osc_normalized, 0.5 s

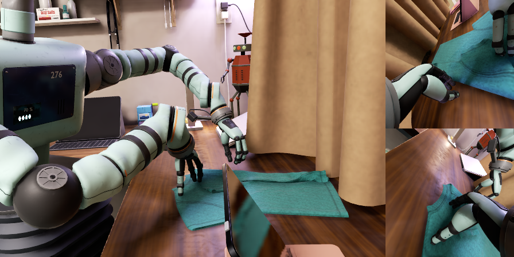R 388 176 769, 0 0 -100, 0 100 0, 79, tips 13 -7 104, 18 85 106, 3 86 105. L 455 335 791, 0 0 -100, -91 42 0, 13, tips 13 -27 105, 18 -52 105, 3 -51 106. Base. Camera 729 -503 1074, -42 88 -21, 91 42 -6

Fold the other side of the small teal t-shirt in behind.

[-0.008, -0.004, -0.044, 0.000, 0.000, 0.006, -0.97, 0.000, 0.000, 0.000, 0.000, 0.000, 0.000, 0.000, 0.000, 0.000, 0.000, 0.000, 0.000, 0.000, 0.000, 0.000, 0.70, 0.000, 0.000, 0.000, 0.000, 0.000, 0.000, 0.000, 0.000, 0.000, 0.000, 0.000, 0.000]
